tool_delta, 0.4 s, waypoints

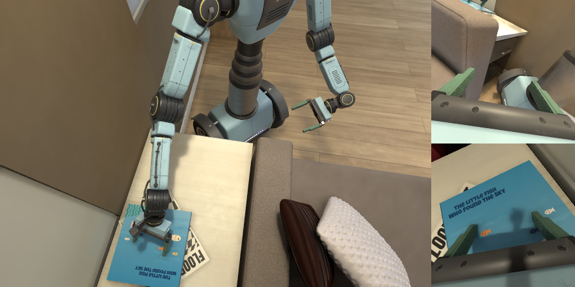R -250 903 42, -24 75 -61, -93 0 37, 110. L 374 928 582, -92 29 -28, -32 -11 94, 110. Camera 1505, -2 90 44, 100 2 0

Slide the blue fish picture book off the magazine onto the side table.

R429497456494492508501 L500500500
